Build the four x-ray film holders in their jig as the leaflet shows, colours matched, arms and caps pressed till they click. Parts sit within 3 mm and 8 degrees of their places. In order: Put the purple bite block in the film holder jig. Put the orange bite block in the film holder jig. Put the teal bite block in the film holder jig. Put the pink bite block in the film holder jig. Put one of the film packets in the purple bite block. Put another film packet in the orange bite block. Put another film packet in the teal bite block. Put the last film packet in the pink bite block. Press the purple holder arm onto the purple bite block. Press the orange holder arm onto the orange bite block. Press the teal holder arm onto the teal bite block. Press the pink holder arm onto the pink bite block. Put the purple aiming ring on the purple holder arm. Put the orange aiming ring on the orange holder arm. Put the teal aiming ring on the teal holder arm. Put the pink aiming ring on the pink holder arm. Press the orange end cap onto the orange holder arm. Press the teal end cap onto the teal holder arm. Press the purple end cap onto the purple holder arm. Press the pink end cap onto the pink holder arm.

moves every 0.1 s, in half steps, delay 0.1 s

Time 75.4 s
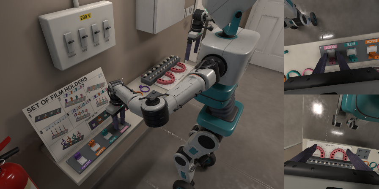C539 R589645537500600500441500419128e643593587 L475693420500600500441500419040e516607360

L507432533501500502500
L509434559502500503500e481492518
L511450582505500504482
L511474598505500504500
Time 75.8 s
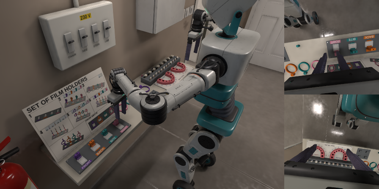C539 R589645537500600500441500419128e643593587 L477679432497600502441500419040e513606364

L512494604503500505500
L513510606503502505500
L509522603506502506500
L493532599506500506500
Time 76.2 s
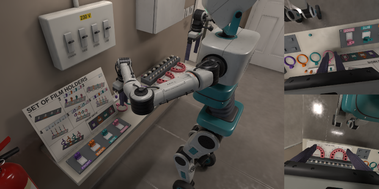C539 R589645537500600500441500419128e643593587 L479680455493600504440500420022e503610379

L474534594506500506500e472518579
L459534584506500506500e478512573
L452532572
L459524549505500504500
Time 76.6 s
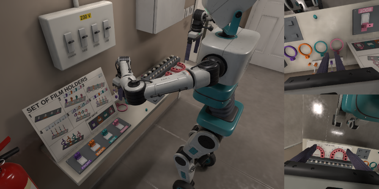C539 R589646537500600500441500419128e643593587 L472688474490599507441500419022e498614397

L472516528
L485508511
hold
hold
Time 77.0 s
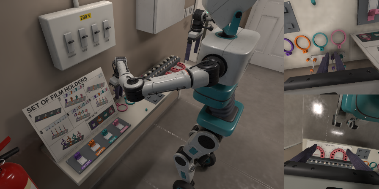C539 R589645537500600500441500419128e643593587 L468690477489599509441500419022e497615400

L499500498
L497502499
L491508505
L484514512
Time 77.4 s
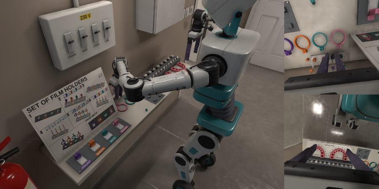C539 R589645537500600500441500419128e643593587 L467690477489599509441500419022e497615400

L481514516
L481510516
L487504510
hold
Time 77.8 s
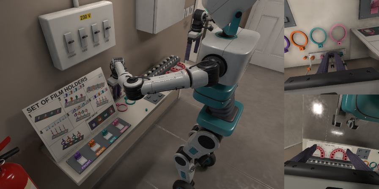C539 R589645537500600500441500419128e643593587 L463693481489599509441500419022e497617405

hold
L500500500498500501478
hold
L500500500
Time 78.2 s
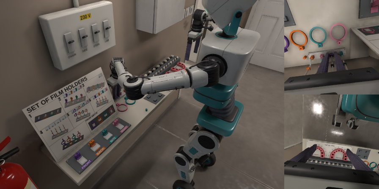C539 R589645537500600500441500419128e643593587 L463693481489599508441500420011e497616405

hold
hold
hold
L500488500
L500474500
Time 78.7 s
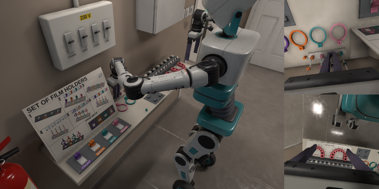C539 R589645537500600500441500419128e643593587 L463692481489599508441500420011e497616405

L500454500
L506442494
L529448470
L554466441
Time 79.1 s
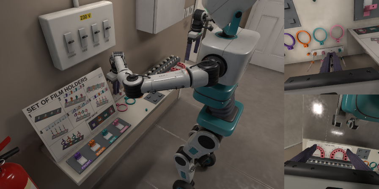C539 R589646537500600500441500419128e643593587 L466681478488599508441499420011e497612401

L566482422e517482414
L562496415
L528502409
L489502402
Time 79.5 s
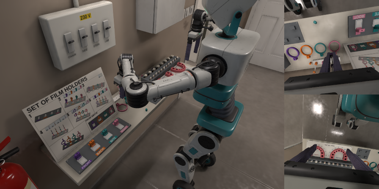C539 R589645537500600500441500419128e643593587 L477679460488599508441499420011e502609381

L462502399
L450502402
L446500404
L446500404
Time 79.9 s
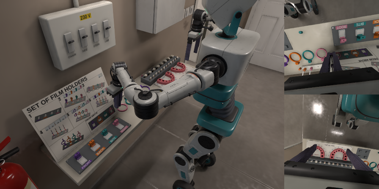C539 R589645537500600500441500419128e643593587 L467679438489599508441500420011e510607367

L448500403
L446500404498500501500
L446500404
L446500404
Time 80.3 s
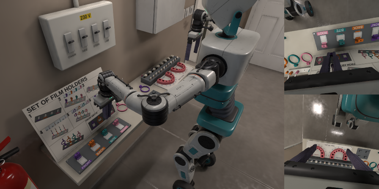C539 R589645537500600500441500419128e643593587 L456679417489599508440500420011e517605359

L446500404
L446500404
L447500406
L446500404
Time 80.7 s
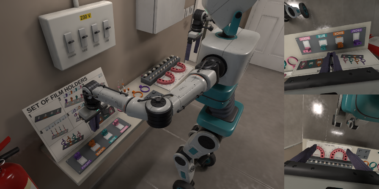C539 R589645537500600500441500419128e643593587 L444679396489599508440500420011e519605357

L446500404
L448500407e482502517
L454504418e476502523
L462508434e477504525
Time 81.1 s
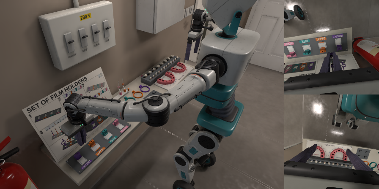C539 R589645537500600500441500419128e643593587 L434679376489599509440501420011e515605361

L478516462
L490518487
L497512499
hold
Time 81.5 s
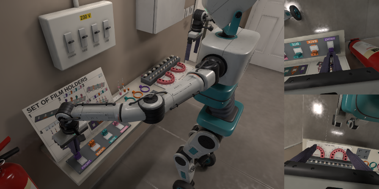C539 R589645537500600500441500419128e643593587 L431683371489599508441499420011e513607364

hold
hold
L500506500
L501510502499500498500
L501512502
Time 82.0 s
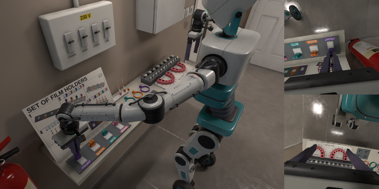C539 R589645537500600500441500419128e643593587 L431684371489599507441499420011e513607364

L500512500
L500508500
hold
L500500500
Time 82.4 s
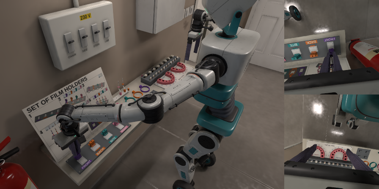C539 R589645537500600500441500419128e643593587 L431686371489599507441499420011e512607364

hold
L500502500
L500508500
L500512500
L500516500
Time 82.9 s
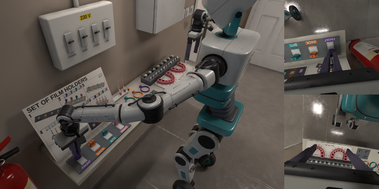C539 R589645537500600500441500419128e643593587 L431686371489599507441499420011e512608364

L500522500
L500522500
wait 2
L500514500
L500508500
